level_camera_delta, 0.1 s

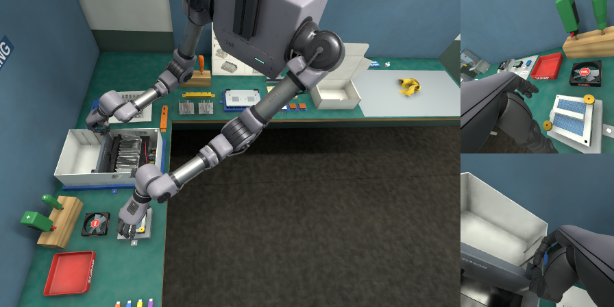R -517 938 696, 0 100 0, -100 0 9, 0, tips 15 35 108, 21 53 110, 5 44 66, -12 41 59, -28 39 53. L -278 918 290, 0 100 0, 64 0 77, 96, tips 15 12 123, 26 -105 124, 5 -106 125, -16 -106 122, -40 -102 103. Base. Camera 1067, 7 84 54, 100 -8 0

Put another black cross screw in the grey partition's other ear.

R500501500500500500501t500499500i500501500m500500500r500500500l500500500 L500500500 B500500500
